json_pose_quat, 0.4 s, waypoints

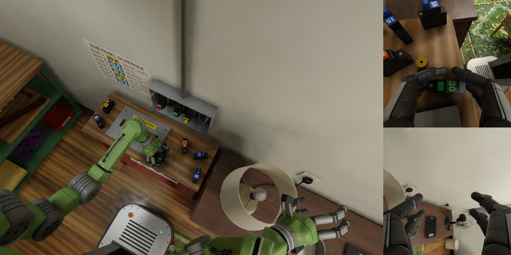R 481 -539 1368, 72 -61 -33, -4 -51 86, 90, tips 18 -53 146, 18 53 147, -18 53 147, -18 -53 147. L 492 -3 904, -11 -55 -83, -98 19 0, 5, tips 18 15 141, 18 -5 137, -18 -43 146, -18 43 146. Base. Camera 296 -211 1972, 36 14 -92, 45 -89 4
{"right": {"position": [0.481, -0.539, 1.368], "rotation": [0.460, 0.796, 0.180, 0.350], "gripper": 0.090, "thumb": [0.018, -0.053, 0.146], "index": [0.018, 0.053, 0.147], "middle": [-0.018, 0.053, 0.147], "ring": [-0.018, -0.053, 0.147]}, "left": {"position": [0.492, -0.003, 0.904], "rotation": [0.228, 0.610, -0.736, 0.186], "gripper": 0.005, "thumb": [0.018, 0.015, 0.141], "index": [0.018, -0.005, 0.137], "middle": [-0.018, -0.043, 0.146], "ring": [-0.018, 0.043, 0.146]}, "base": [0.000, 0.000, 0.000]}

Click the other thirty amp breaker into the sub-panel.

{"right": {"position": [0.481, -0.539, 1.369], "gripper": 0.091, "index": [0.018, 0.054, 0.146], "middle": [-0.018, 0.054, 0.146], "ring": [-0.018, -0.054, 0.146]}, "left": {"position": [0.492, -0.003, 0.947], "gripper": 0.056, "thumb": [0.018, 0.036, 0.146], "index": [0.018, -0.036, 0.147], "middle": [-0.018, -0.029, 0.146], "ring": [-0.018, 0.029, 0.146]}}
